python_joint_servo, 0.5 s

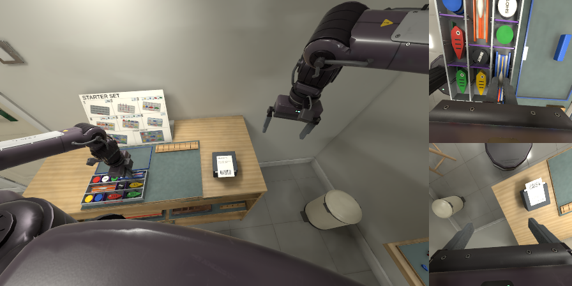R joints 128 27 -119 97 -76 31 156, 496 -127 1187, 0 0 -100, 0 100 0, 110. L joints 79 89 -111 101 -58 -6 29, 332 482 902, 0 0 -100, 94 34 0, 10. Torso joints 850. Base. Camera 128 20 1553, 59 14 -80, 23 -97 0
right.servo_j([2.228, 0.465, -2.076, 1.699, -1.318, 0.549, 2.726])
right.gripper.move(0.110)
left.servo_j([1.373, 1.558, -1.937, 1.756, -1.014, -0.102, 0.514])
left.gripper.move(0.010)
torso.move(0.850)
base.move(0.000, 0.000, 0.000)

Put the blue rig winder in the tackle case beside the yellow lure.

left.servo_j([1.328, 1.517, -1.962, 1.718, -0.942, -0.101, 0.514])
left.gripper.move(0.007)
